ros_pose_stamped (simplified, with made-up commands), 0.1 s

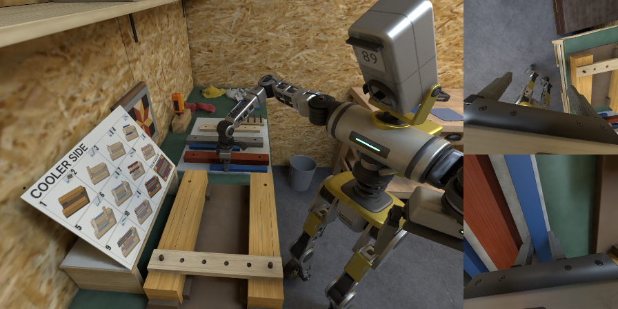R 310 -474 28, 0 0 -100, 59 81 0, 29. L 387 263 389, 0 0 -100, 46 -89 -1, 110. Base. Camera 729 268 737, -41 -69 -60, -85 52 -1
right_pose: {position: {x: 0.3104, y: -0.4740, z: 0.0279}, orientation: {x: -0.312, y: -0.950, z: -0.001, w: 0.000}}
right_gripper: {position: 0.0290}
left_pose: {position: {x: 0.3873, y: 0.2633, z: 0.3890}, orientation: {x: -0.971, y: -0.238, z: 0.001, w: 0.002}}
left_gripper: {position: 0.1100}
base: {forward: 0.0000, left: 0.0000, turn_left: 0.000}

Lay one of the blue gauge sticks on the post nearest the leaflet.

right_pose: {position: {x: 0.3104, y: -0.4740, z: 0.0394}, orientation: {x: -0.311, y: -0.950, z: -0.001, w: 0.000}}
right_gripper: {position: 0.0145}
left_pose: {position: {x: 0.3872, y: 0.2634, z: 0.3890}, orientation: {x: -0.971, y: -0.238, z: 0.001, w: 0.002}}
